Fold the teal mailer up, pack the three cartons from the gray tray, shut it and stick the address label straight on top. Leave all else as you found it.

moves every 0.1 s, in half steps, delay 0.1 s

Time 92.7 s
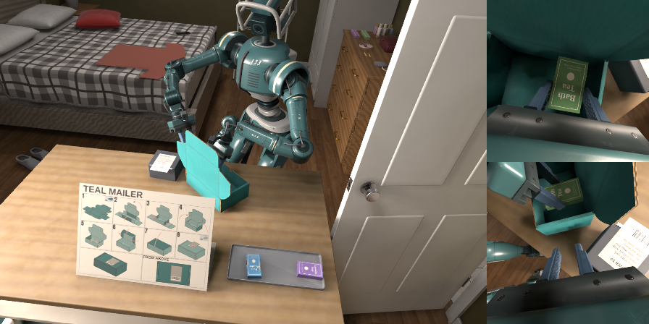C538 R459714551535585460425500434028e429669648 L481724523465588469433500575057e571687515

L502566501e505514510
L499542502
L499522502500500500500
hold
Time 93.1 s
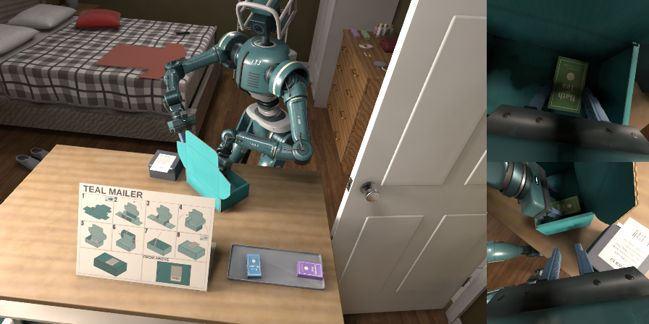C538 R459714551535585460425500434028e429669648 L482738523465588469433500575057e573690518

hold
hold
L500500500500500500500
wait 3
L500500500500500500512
hold
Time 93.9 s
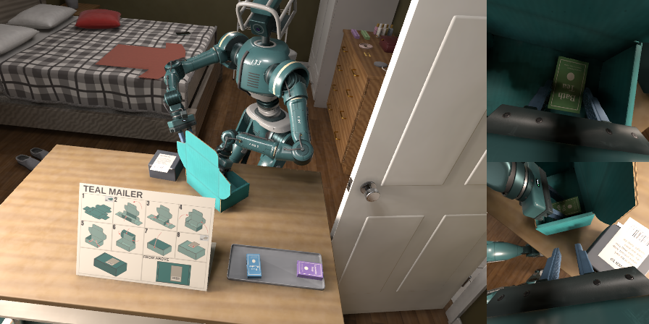C538 R459714551535585460425500434028e429669648 L482739523464588468433500575057e573691518

hold
hold
L500494500
L500478500501500498500
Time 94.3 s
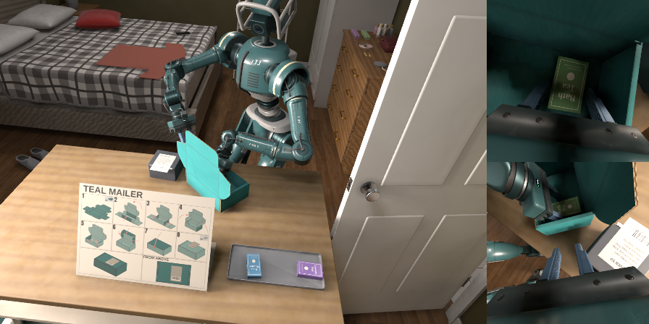C538 R459714551535585460425500434028e429669648 L482739523464588468433500575069e573691518

L500454500
L500422500
L506402494500498500500
L521404475500496500500
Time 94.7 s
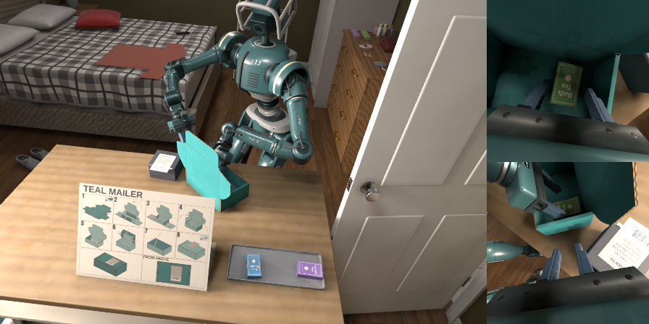C538 R459714551535585460425500434028e429669648 L482724522465588468433500574069e572686515

L543426455500492500500
L562460434500488500500
L577486421500484500500
L583496416500482500500
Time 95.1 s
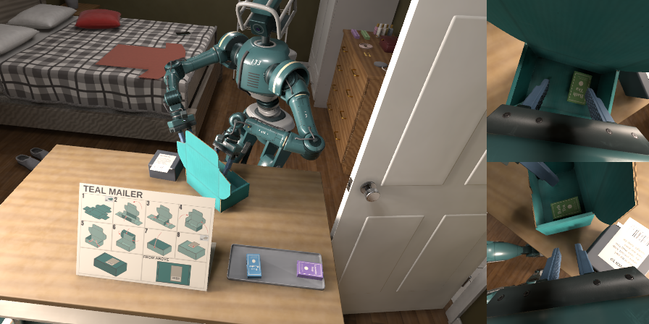C538 R459714551535585460425500434028e429669648 L492714512467588466428500570069e580679512

L583498416500482500500
L581498416500484500500
L582498414501484498500
L582496414500484500500
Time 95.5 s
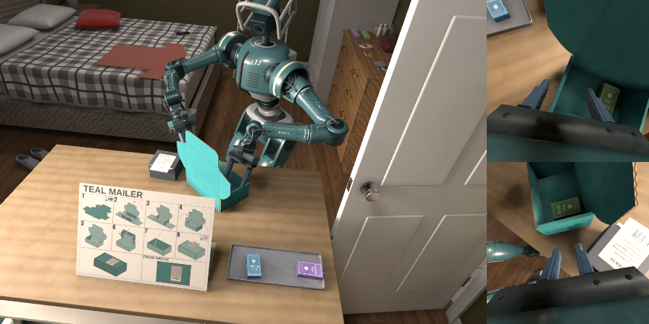C538 R459714551535585460425500434028e429669648 L509713495471588463420500561069e598661513

L580498413500482500500
L575500409500480500500
L562506403500478500500
L544512395498474499500
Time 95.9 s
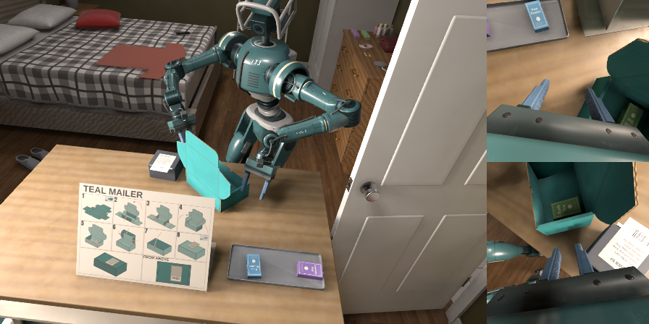C538 R459714551535585460425500434028e429669648 L525713476477588459413500549069e607643517

L525516388498472499500
L505520384500468500500
L494524386500468500500e439604475
L487528388499466497500e419600477
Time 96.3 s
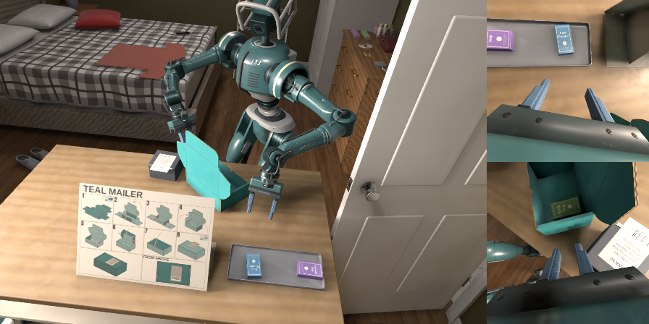C538 R459713551535585460425500434028e429669648 L530717452485588456405499530069e604652514

L483526389499468497500
L482526391498468499500
L483522401498470499500
L486518428498478499500
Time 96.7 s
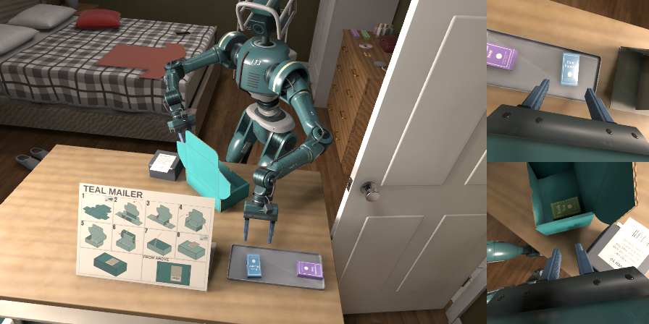C538 R459714551535585460425500434028e429669648 L528722429496589454400500507069e584670510

L489510456498486499500
R502500501 L494502481
hold
hold
